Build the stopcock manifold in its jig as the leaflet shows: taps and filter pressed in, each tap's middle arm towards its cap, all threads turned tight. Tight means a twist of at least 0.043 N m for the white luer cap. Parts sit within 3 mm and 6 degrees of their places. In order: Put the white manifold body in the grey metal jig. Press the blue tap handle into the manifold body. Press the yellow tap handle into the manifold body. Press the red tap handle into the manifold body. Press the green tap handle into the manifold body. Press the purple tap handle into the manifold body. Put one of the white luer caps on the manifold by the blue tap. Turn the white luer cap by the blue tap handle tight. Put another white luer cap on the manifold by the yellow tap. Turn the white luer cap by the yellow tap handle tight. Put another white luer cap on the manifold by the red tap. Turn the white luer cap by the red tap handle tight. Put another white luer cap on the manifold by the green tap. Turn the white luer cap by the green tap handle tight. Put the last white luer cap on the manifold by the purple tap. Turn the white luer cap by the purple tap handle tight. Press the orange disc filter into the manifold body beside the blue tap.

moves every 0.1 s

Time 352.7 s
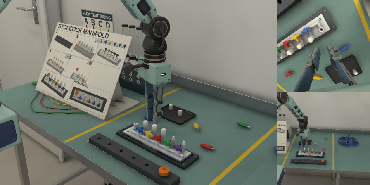C524 R507615473500600500451500587025e451481448

hold
hold
hold
hold
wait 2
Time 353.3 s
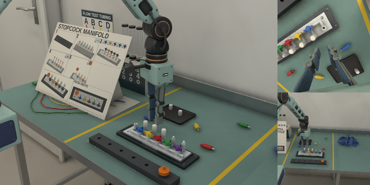C524 R508614472500600500451500587025e452482448

hold
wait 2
R506499507500489500500
R514497516500475501500
R523496525500462501500
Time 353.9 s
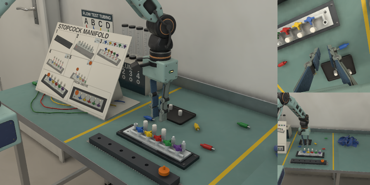C524 R512613477500600500431500572025e454483448

R529495531500453500500
R531494535500448500500
R532494536501445500500
R531497533501446500500
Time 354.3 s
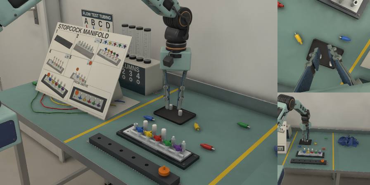C524 R525611491499600499400499502025e463494448

R527500528501451500500
R517507519501461500500
R508513509501473499500
R503510503501487499500
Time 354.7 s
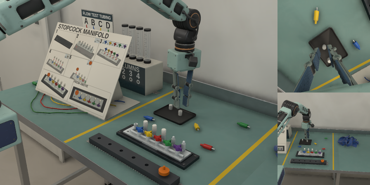C524 R532614498500600500412499453025e469506450

hold
hold
R500499500500500499500
hold
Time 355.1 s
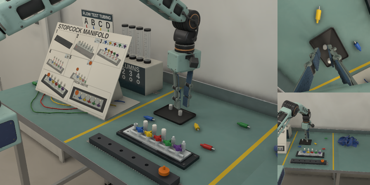C524 R532614498500600500412500452025e469506450

R499500500500500500500
hold
hold
R499506499
R498512499
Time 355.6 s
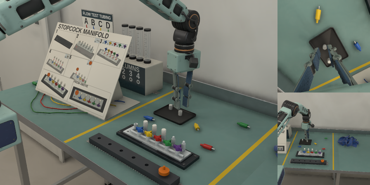C524 R532615498500600500412500452025e469507450

R498514499
R499511500
R500507500
hold
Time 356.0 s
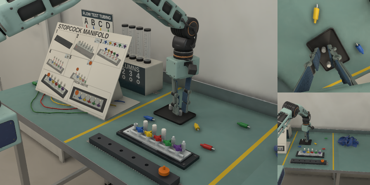C524 R531620498500600500412500452025e470509450

R500500500
R500499500500500500475
hold
hold
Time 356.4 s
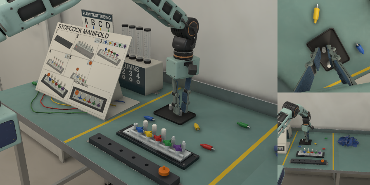C524 R531620498500600500412500452016e470509450

hold
hold
hold
hold
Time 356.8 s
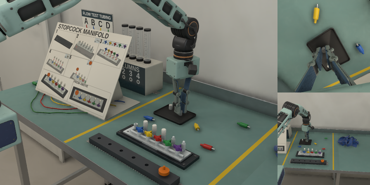C524 R531620498500600500412500452012e470509450

hold
R500490500
R500480500
R499472498500499500500
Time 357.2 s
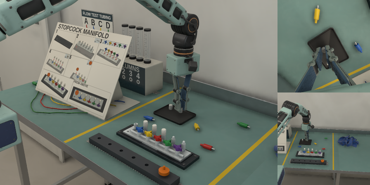C524 R531616498500600500412500452012e469506449

R499470494500495500500
R496475480500484501500
R492483465500473501500
R490491455500465501500
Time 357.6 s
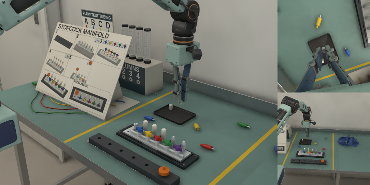C524 R529606490500600500425500434012e467496442

R490496451500462501500
R490499450500461501500
R489499449500460501500
R489498450500460501500
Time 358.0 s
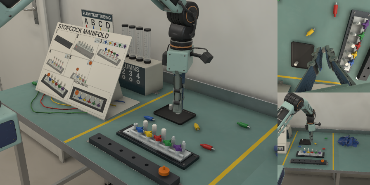C524 R525605468500600500474500403012e465487424

R490498452500461500500
R490499453500462500500
R490500457500465501500
R494506471500472501500e500502472
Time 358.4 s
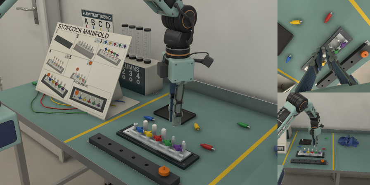C524 R520604448501600500529500404012e461483408

R497511484500479501500e505509478
R499510495500489500500e505508488
hold
hold
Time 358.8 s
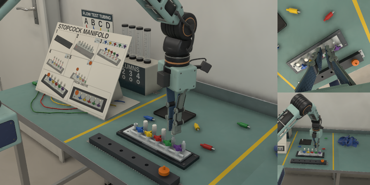C524 R520607444500600500547500412012e462485402

hold
R500500499
hold
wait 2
R500504500
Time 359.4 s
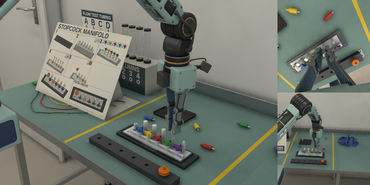C524 R520607444500600500547500412012e462485402

R500507500e505507496
R500509500e506509494
R500507499e505508495
R500504500e503505497
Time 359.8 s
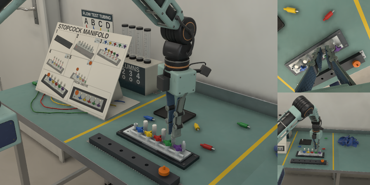C524 R520610444501600500547500412012e464488400

hold
hold
R500504500500516501500
R500504500500533501500
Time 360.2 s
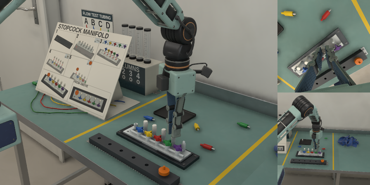C524 R520610444500600500532500405012e464488401

R499504500499544500500
R499504500499551500500
R499504500499555500500
R499504500500555500500
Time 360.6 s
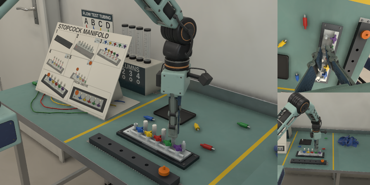C524 R520610444500600500459500409012e462484408

R499504500500555500500
R499504500500556501500
R499504500499556501500
R499504500499555500500
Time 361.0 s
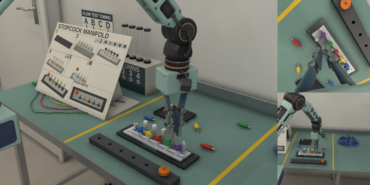C524 R519610444500600500406500467012e460482416

R499504500499555500500
R499504500500556500500
R499504500500555500500
R499504500499556500500
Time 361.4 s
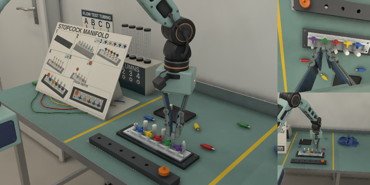C524 R519610444501600501412500547012e458480423

R499504500499556501500
R499504500500555500500
R499504500500556500500
R499504500499555500500
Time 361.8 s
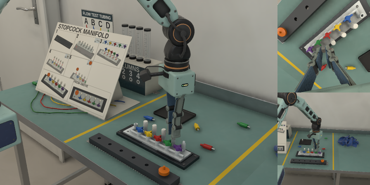C524 R519610444500600501473499596012e457480431

R499504500499555501500
R499504500499556500500
R499504500499555500500
R499505500499556500500
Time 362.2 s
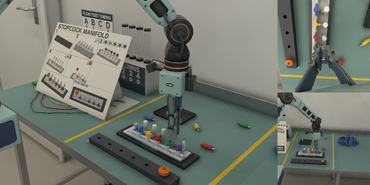C524 R519611444500600500552500585012e455481440

R499505500500556500500
R499504500500555500500
R500504500499556501500
R500505500499554501500
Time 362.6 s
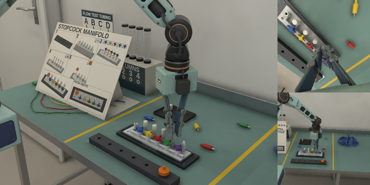C524 R519611444500600500598500521012e453483447

R499505500499556500500
R499504500499556500500
R499504500499556500500
R499504500499554500500
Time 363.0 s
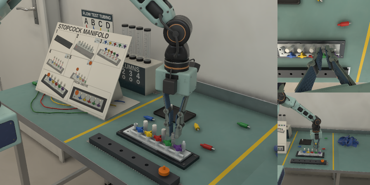C524 R519611444501600500582500443012e451486456

R500504500499549500500
R500504500500539501500
R500504500500524500500
hold
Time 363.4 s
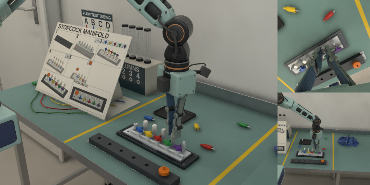C524 R519611444501600500547500412012e450489461

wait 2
R500502500
R500501500
hold
R500501500500501501510
hold
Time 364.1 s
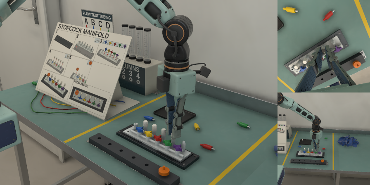C524 R519611444500600500547500412013e450490461

R500501500500500500500
hold
R500498500500499500500
R500494500500496500500
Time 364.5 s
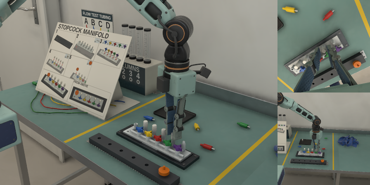C524 R519611444500600500547500412022e450490461

R500489500500491500500
R500492500500477500500
R500497500500461500500
R500500500500452500500
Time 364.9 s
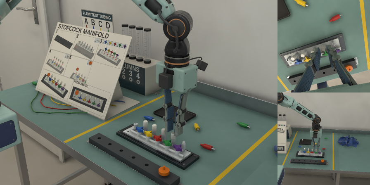C524 R519608444500600500574500432022e450486458

R500500500500448500500
R500500500500447501500
R500500500501446501500
R500500500501446500500
